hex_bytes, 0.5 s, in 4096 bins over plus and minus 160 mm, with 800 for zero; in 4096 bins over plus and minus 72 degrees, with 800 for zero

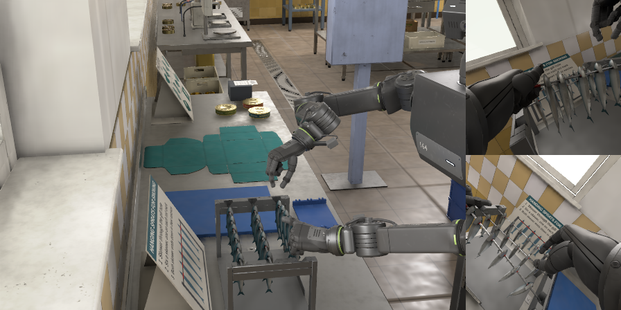R 103 642 1336, -20 96 -21, -90 -27 -34, 6, tips 13 27 104, 13 53 105, 5 37 63, -9 33 55, -18 33 50. L 116 714 1153, -46 75 47, 84 55 -5, 0, tips 46 -84 65, 19 -39 47, 4 -38 45, -10 -35 39, -25 -36 38. Base. Camera 890, -1 39 92, 100 2 0

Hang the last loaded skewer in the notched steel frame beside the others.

D0987088F7D78049BDEB58008008008008008008008008008008008008008008007EE8067F87EF7F2801FFF800800800800800800800800800800800800800800800800800800
